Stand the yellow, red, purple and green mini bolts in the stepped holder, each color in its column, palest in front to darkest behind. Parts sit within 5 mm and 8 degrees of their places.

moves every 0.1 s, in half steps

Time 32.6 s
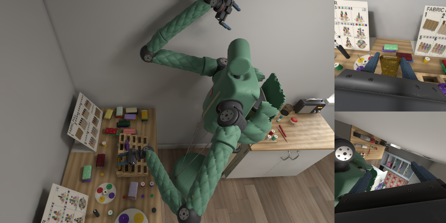C549 R613625556584552516535426558110e486688544 L442818409408537487493517598057e549755312

L502518500e490508510
L504522501e490510510
L504526501498498500500e490514512
L502520502
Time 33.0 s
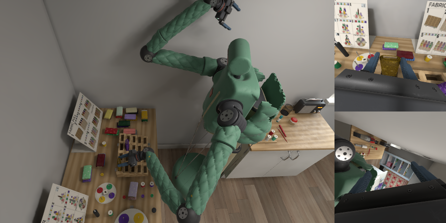C549 R613625556584552516535426558110e486688544 L442823409408537486492518598057e549757313

L500514502
L502510502
L502504502
L502502502500500500513
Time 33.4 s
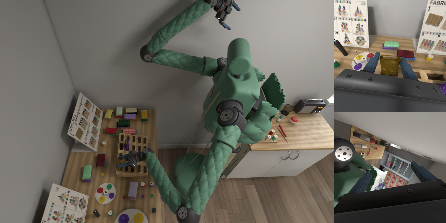C549 R613625556584552516535426558110e486688544 L442825409408537486492517598057e549758313

hold
hold
hold
hold
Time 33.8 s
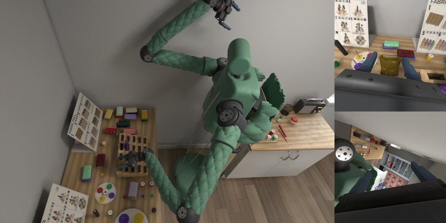C549 R612625556584552516535426558110e486688544 L442826409408537486492517598070e549759314

L507488503
L510476506
L520454524
L529438547
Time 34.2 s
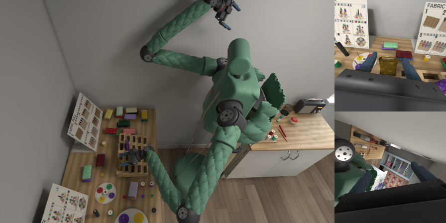C549 R613625556584552516535426558110e486688544 L444819411408537486492517598070e549758313

L539440584497504497500e463512527
L544454615494508493500e442524545
L542478634485518481500e431528558
L539498639479526470500e424522566
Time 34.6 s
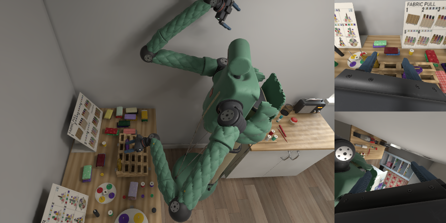C549 R613625557584552516535426558110e486688544 L452813435411545491503525597070e540761321

L537514637473534461500e417512571
L539526639472538457506e409508581
L537532641472540455500e406508593
L537536639470540455500e404506605
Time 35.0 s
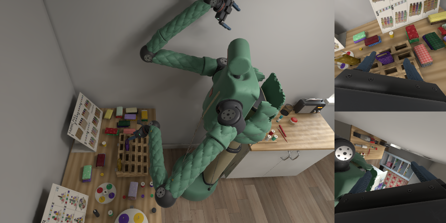C549 R613625556584552516535426558110e486688544 L460819463428569501537537585076e522764337

L535538638469540454500e405504615
L532540636469540454500e409502625
L532540634469540454500e415502634
L533540632472540455500e423500642
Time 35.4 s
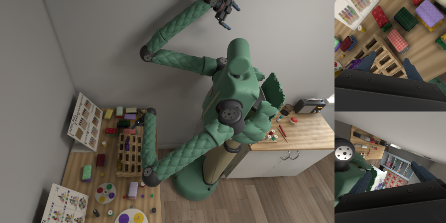C549 R613625557584552516535426558110e486688544 L466828491454589501571536561076e503764363

L533540630472540455500e431500650
L531538630472540455500e441504660
L531536630470538455500e450504671
L530534627470536457500
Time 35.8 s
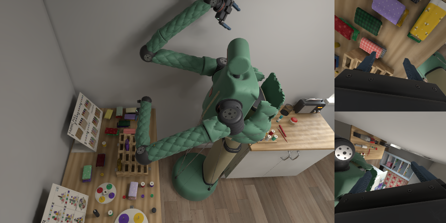C549 R613625557584552516535426558110e486688544 L472836517483598489593520531076e491765394

L528530627473536459500
L525528622478532464500
L523528616484522475500
L518524599491512488500e512510628
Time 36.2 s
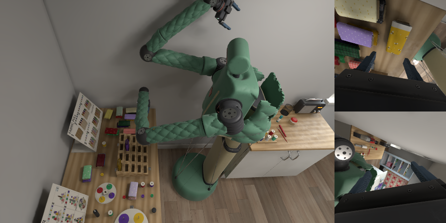C549 R613625558584552516535426558110e486687544 L477843542501597476599501511076e489767428

L511518567e511506586
L505512532500502500500
L504506507
hold
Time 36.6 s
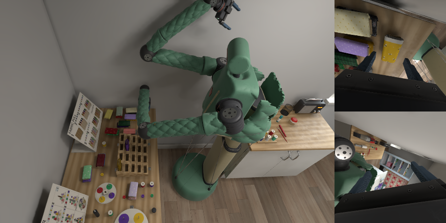C549 R613625557584552516535426558110e486687543 L478845549502597475600500509076e490767439

hold
hold
L502498500
hold
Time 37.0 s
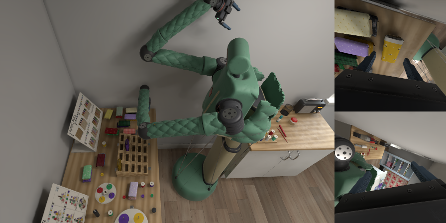C549 R613625557584552516535426558110e486687544 L478846549502597475600500509076e490768440

hold
L503496495
hold
hold
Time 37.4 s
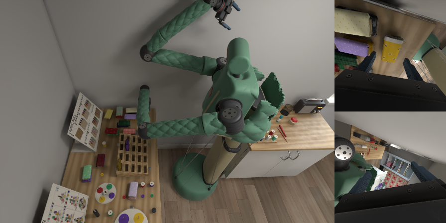C549 R613625557584552516535426558110e486687544 L478845549502597475600500509076e490768439

L502498498
L502498498
L503504497
L503516495502500500500
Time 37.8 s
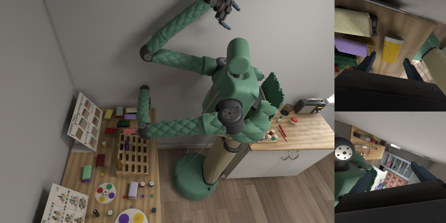C549 R613625557584552516535426558110e486687544 L478846549502597475600500509076e490768439

L505532495
L503542495
L503542497
L502538498
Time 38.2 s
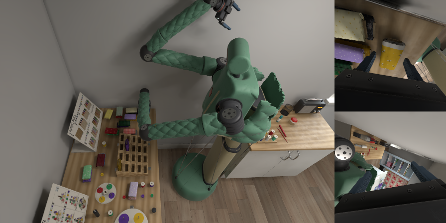C549 R613625557584552516535426558110e486687544 L478855548502597476600500509076e493772440

L504528499
L502516500
L502504498500500500460
L502498498500500500460
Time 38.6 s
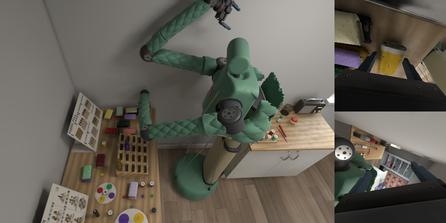C549 R613625557584552516535426558110e486687544 L478859548502597476600500509062e494774440

L502496498500500500460
L502496498500500500460
L502496500500500500490
L502496500502500500490
L502492498502500500490
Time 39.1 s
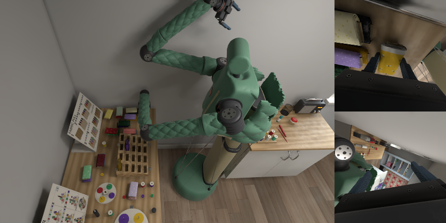C549 R613625557584552516535426558110e486687544 L478859549503597476600500509055e494774440

L503484493
L507472474
L511456440500498502500e484482444
L515450409503494505500e482480401
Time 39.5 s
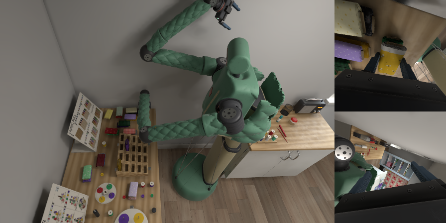C549 R613625558584552516535426558110e486687544 L479854543502597477600500510055e492772433

L517452392511488512500e490486373
L515460384519478522500e503494348
L513462380528468533500
L513466382533462540500
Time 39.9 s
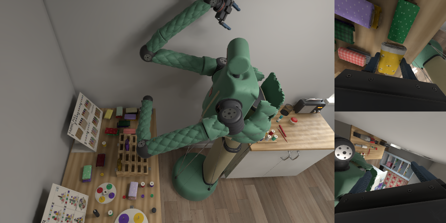C549 R613625557584552516535426558110e486687544 L481845520489599489596513525055e492770403

L509466383534462542500
L507468382534462544500
L499466377536460543500e577506338
L498468378536460543500e587506348
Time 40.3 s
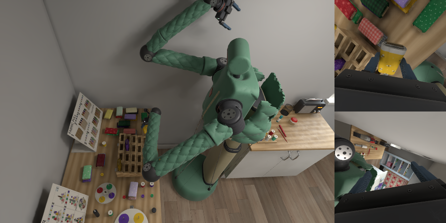C549 R613625557584552516535426558110e486687544 L482839496461592507578529555055e505772368

L493468377536460543500e596506358
L492470373537460545500e607506364
L486470372537460545500e612502377
L481472369537458545500e613498389
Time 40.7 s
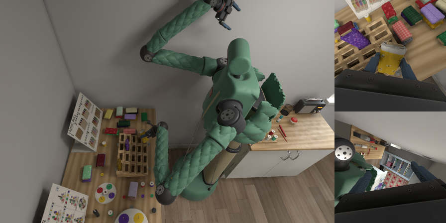C549 R613625556584552516535426558110e486688544 L480832470432572513549530582055e526772339

L479474367537458545500e609494402
L475478368535460546500e601490418
L471478367535458546500e594490432
L466484366534460544500e580488445
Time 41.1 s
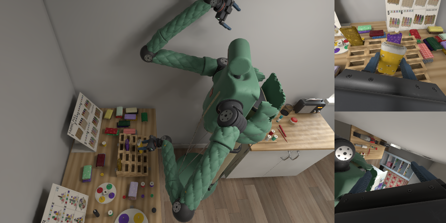C549 R613625556584552516535426558110e486688544 L475827442411545506514516598055e548770321

L465488369531464540500e565482453
L462496375523474530500e552474458
L465506389512486516500e537466465
L473512416504492507500e523468472
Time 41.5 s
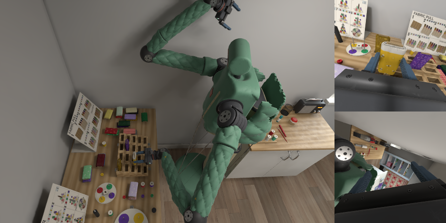C549 R613625556584552516535426558110e486688544 L467827416404526494494500600055e560764311

L483512452
L494508483
hold
hold
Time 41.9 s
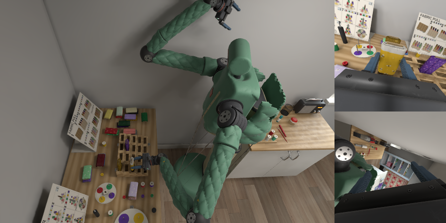C549 R613625556584552516535426558110e486688544 L464829410403524493492500600055e561762309

hold
hold
hold
hold
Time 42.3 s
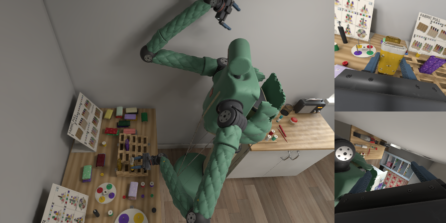C549 R613625556584552516535426558110e486688544 L464829410403524492492500600055e562762309

L501496504
L501496506
hold
hold
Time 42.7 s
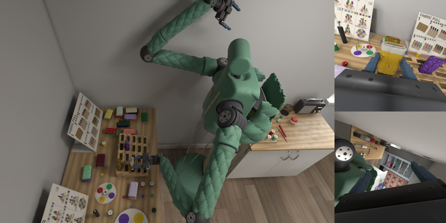C549 R613625556584552516535426558110e486688544 L464829410403525492492500600055e561762309

hold
L504506501
L505516503500502500500
L503528503
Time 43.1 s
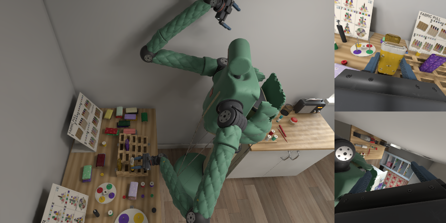C549 R613625556584552516535426558110e486688544 L465832410403525493493500600055e561763309

L503534503
L503534503
L503528503
L502522502
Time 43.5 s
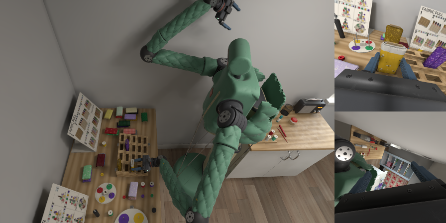C549 R613625556584552516535426558110e486688544 L464839411403525493493500600055e561767311

L504516501
L502508502
L502504502500500500515
hold
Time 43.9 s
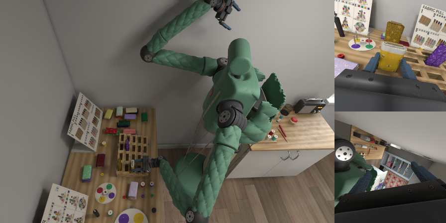C549 R613625556584552516535426558110e486688544 L465841410403524493493500600059e562768312

hold
hold
hold
L506490501
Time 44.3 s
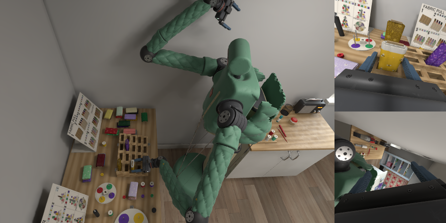C549 R613625556584552516535426558110e486689544 L465841410403525493493500600070e562768312

L513482501e494492499
L532470507e500486492
L549462518e507490492
L558466549498502498500e497510507
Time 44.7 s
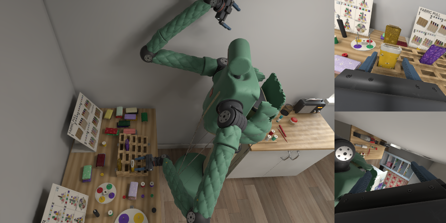C549 R613625556584552516535426558110e486688544 L472835412403525493493500600070e563766310

L552478585493506495500e479534527
L538494615486514485500e459544544
L523506624477522472500e443536549
L512512626469530464500e428526555
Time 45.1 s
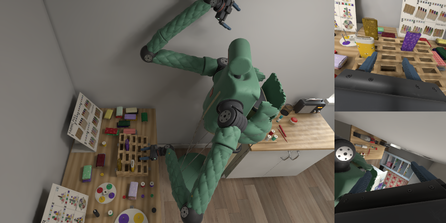C549 R613625557584552516535426558110e486689544 L478835435407538501506512599070e556773318

L509514631466536458506e413520562
L508516629466536456500e403514571
L506516630464536457500e392510585
L504518628463536455500e387504599
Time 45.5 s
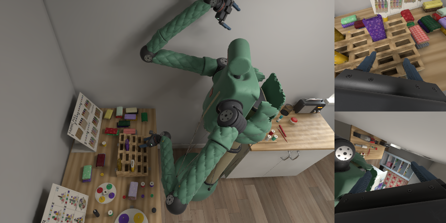C549 R613625556584552516535426558110e486688544 L479839461424564509536530588076e537777332

L503518626463536455500e384498607
L503516626465538454500e385492620
L503516624465538454500e389488629
L500514621463536455500e396486640
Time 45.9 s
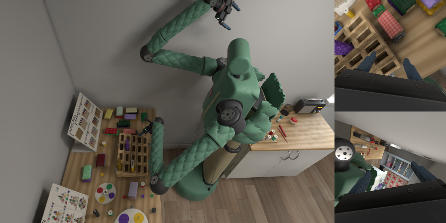C549 R613625557584552516535426558110e486688544 L479843487451587507567533566076e514776356

L502514618464534457500e408486647
L502512618466534456500e416484656
L503510614466534456500
L501506615466534456500
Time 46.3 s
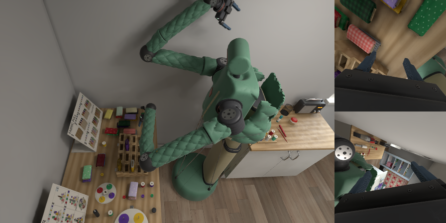C549 R613625557584552516535426558110e486688544 L479847511479597491589523539076e497773388

L500504613466534458500
L500504613469532462500
L500502611472528465500
L501502604480520476500e497492652
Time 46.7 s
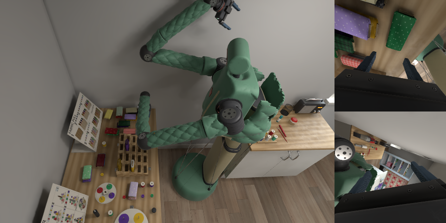C549 R613625557584552516535426558110e486687544 L479848534502596472599503515076e491771422

L500502594491512488500e505496626
L501504561497504497500e507500580
L504508528
L503504505
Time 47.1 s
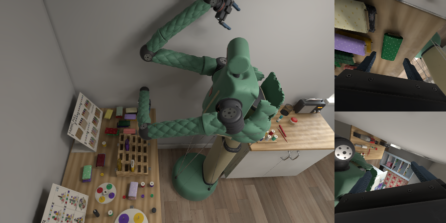C549 R613625557584552516535426558110e486687543 L479850546504595469599500512076e492770440

hold
hold
hold
L502498500
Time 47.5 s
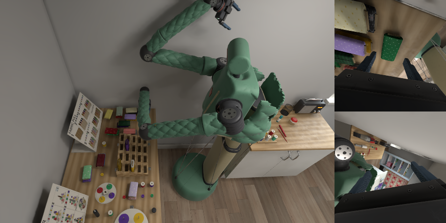C549 R613625557584552516535426558110e486687544 L479850546504595469599500512076e492771440

hold
L501498496
hold
hold
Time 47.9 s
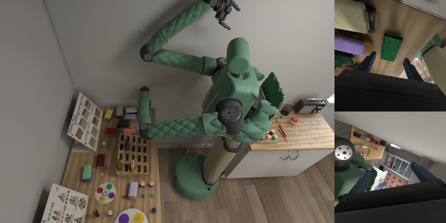C549 R613625557584552516535426558110e486687544 L479850546504595469599500512076e492771440

hold
hold
hold
L501510496
L501526496
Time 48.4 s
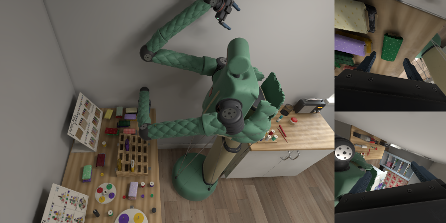C549 R613625557584552516535426558110e486687544 L479851546504595469599500512076e492771440

L501540496
L503544497
L503542497
L502534498
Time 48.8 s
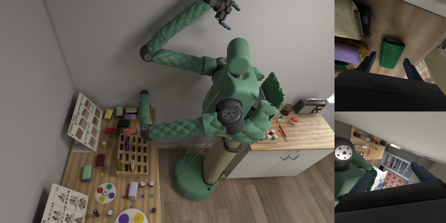C549 R613625557584552516535426558110e486687544 L479860545504595469599500512076e495775441

L502520498500500500500
L502510498500500500460
L502502500500500500460
L502498500500500500460
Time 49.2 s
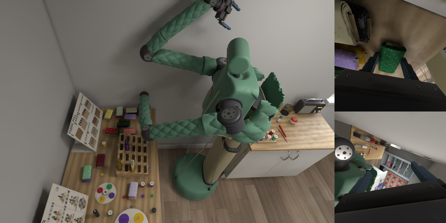C549 R613625557584552516535426558110e486687544 L478863545504595469599500512055e496777442

L503496497500500500460
L502496498500500500490
L502488498500500500490
L503474495500500500490
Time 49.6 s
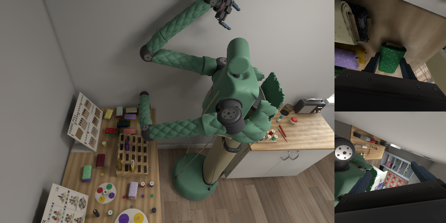C549 R613625557584552516535426558110e486687544 L479862545504595469599500512055e496777442

L505444485502498502500e483476479
L506420472506494507500
L501408457516482519500
L498418445528470533500
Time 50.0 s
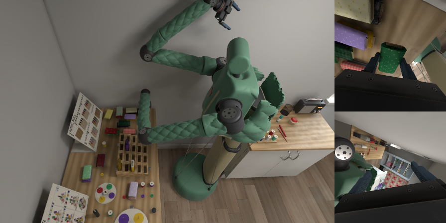C549 R613625557584552516535426558110e486687544 L479847539497597477597508521055e491771431

L489428433537460545500
L483438430540456551500
L475448426542454550500
L468454421542454552500
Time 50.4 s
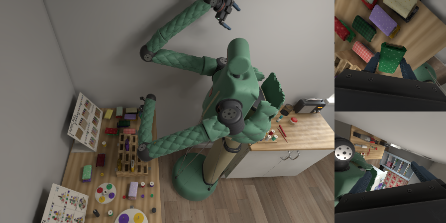C549 R613625557584552516535426558110e486687544 L474835524467594500579528555055e493771403

L463462418542454552500e539518381
L461466414542454552500
L458470413540456553500
L456472411540454553500
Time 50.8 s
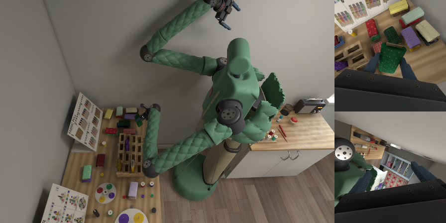C549 R613625557584552516535426558110e486688544 L465828507433574509544530585055e502776379

L453476410543454554500e563538423
L453478410540454553500e560536436
L453480406540454553500e560538448
L454484404538456551500e558536455
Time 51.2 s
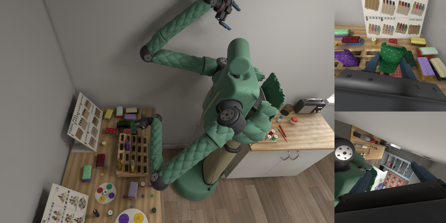C549 R613625556584552516535426558110e486688544 L456824487410544501506510599055e515784364

L457492407527468537500e545516453
L461500414515482521500e530498452
L475506442506492509500e517492466
L490510472
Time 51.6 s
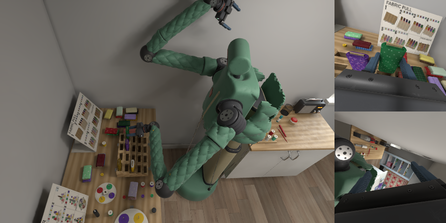C549 R613625556584552516535426558110e486688544 L449825472405531494493500600055e523785355

hold
hold
L501498504
hold
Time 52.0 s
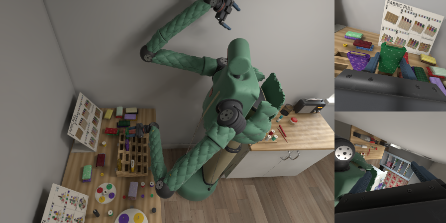C549 R613625557584552516535426558110e486688544 L448826472405531493493500600055e523785354

L502498502
L505506503
L505516505
L505528505500500502500
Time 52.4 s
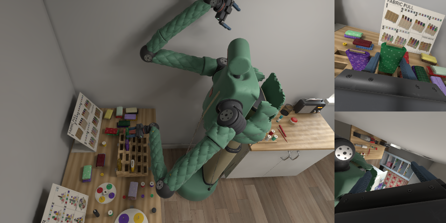C549 R613625556584552516535426558110e486688544 L448828472405531493493500600055e524786355

L505534505e503514514
L503536503e501512512
L500530502e501510512
L500532500e502510510
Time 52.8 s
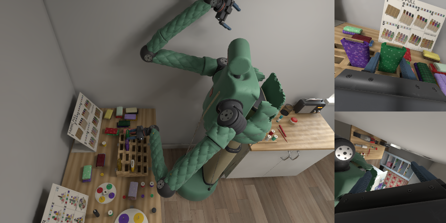C549 R613625556584552516535426558110e486688544 L449835472405531493493500600055e525789356

L500516502
L500510502
L500502502500500500515
hold
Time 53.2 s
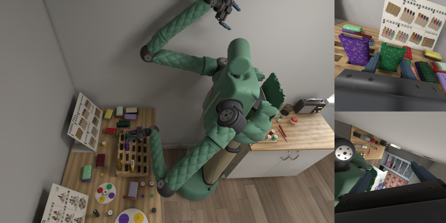C549 R613625556584552516535426558110e486688544 L449837472405531493493500600063e525790357

L500502502
hold
L505496503
L509490502
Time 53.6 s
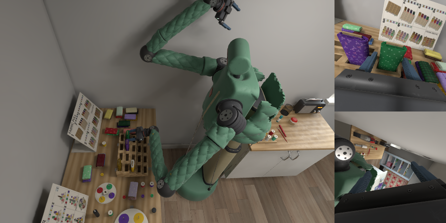C549 R613625556584552516535426558110e486688544 L449838473405531493493500600070e526790357

L513486501
L532476505
L549472518e499504506
L552484550497504497500e488512531
